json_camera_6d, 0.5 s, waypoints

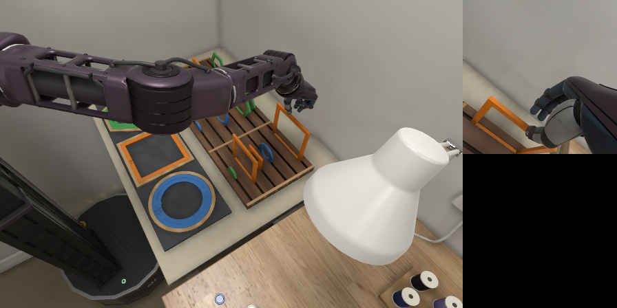R 167 -121 731, -1 58 81, 85 -42 31, 15, tips 13 26 104, 20 53 106, 5 53 106, -8 34 55, -18 33 50. Base. Camera 1567, -1 -58 -82
{"arm": {"position": [0.167, -0.121, 0.731], "rotation": [-0.525, -0.694, 0.493, 0.851, -0.424, 0.309], "gripper": 0.015, "thumb": [0.013, 0.026, 0.104], "index": [0.020, 0.053, 0.106], "middle": [0.005, 0.053, 0.106], "ring": [-0.008, 0.034, 0.055], "little": [-0.018, 0.033, 0.050]}, "base": [0.000, 0.000, 0.000]}

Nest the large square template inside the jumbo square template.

{"arm": {"position": [0.170, -0.116, 0.737], "rotation": [-0.524, -0.692, 0.497, 0.852, -0.429, 0.300], "gripper": 0.016, "thumb": [0.013, 0.026, 0.104], "index": [0.020, 0.054, 0.106], "middle": [0.005, 0.053, 0.106], "ring": [-0.009, 0.034, 0.054], "little": [-0.018, 0.033, 0.050]}, "base": [0.000, 0.000, 0.000]}
